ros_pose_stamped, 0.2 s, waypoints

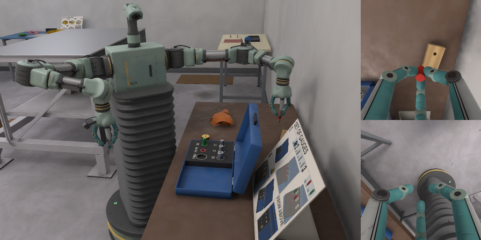R 398 -247 134, 0 -1 -100, -100 0 0, 35, tips 0 -26 146, 23 13 147, -22 13 147. L 481 577 135, 0 0 -100, 6 100 0, 14, tips 0 15 146, 13 -8 146, -13 -8 146. Base. Camera 1591 -391 735, -85 34 -40, 39 92 -4
right_pose: {position: {x: 0.3977, y: -0.2471, z: 0.1335}, orientation: {x: 0.708, y: -0.706, z: 0.002, w: 0.002}}
right_gripper: {position: 0.0353}
right_thumb: {thumb_x: 0.0000, thumb_y: -0.0255, thumb_z: 0.1463}
right_index: {index_x: 0.0227, index_y: 0.0125, index_z: 0.1469}
right_middle: {middle_x: -0.0222, middle_y: 0.0125, middle_z: 0.1468}
left_pose: {position: {x: 0.4814, y: 0.5771, z: 0.1351}, orientation: {x: 0.031, y: 1.000, z: 0.001, w: 0.002}}
left_gripper: {position: 0.0139}
left_thumb: {thumb_x: 0.0000, thumb_y: 0.0146, thumb_z: 0.1462}
left_index: {index_x: 0.0133, index_y: -0.0077, index_z: 0.1457}
left_middle: {middle_x: -0.0128, middle_y: -0.0076, middle_z: 0.1460}
base: {forward: 0.0000, left: 0.0000, turn_left: 0.000}

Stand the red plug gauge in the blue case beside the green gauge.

right_pose: {position: {x: 0.3979, y: -0.2470, z: 0.1334}, orientation: {x: 0.708, y: -0.706, z: 0.002, w: 0.002}}
right_thumb: {thumb_x: 0.0000, thumb_y: -0.0256, thumb_z: 0.1463}
right_index: {index_x: 0.0227, index_y: 0.0126, index_z: 0.1470}
right_middle: {middle_x: -0.0220, middle_y: 0.0125, middle_z: 0.1468}
left_pose: {position: {x: 0.4550, y: 0.5152, z: 0.1374}, orientation: {x: 0.031, y: 1.000, z: -0.001, w: 0.000}}
left_gripper: {position: 0.0005}
left_thumb: {thumb_x: 0.0000, thumb_y: 0.0076, thumb_z: 0.1432}
left_index: {index_x: 0.0053, index_y: -0.0037, index_z: 0.1417}
left_middle: {middle_x: -0.0048, middle_y: -0.0016, middle_z: 0.1420}
base: {forward: -0.0001, left: 0.0001, turn_left: -0.001}
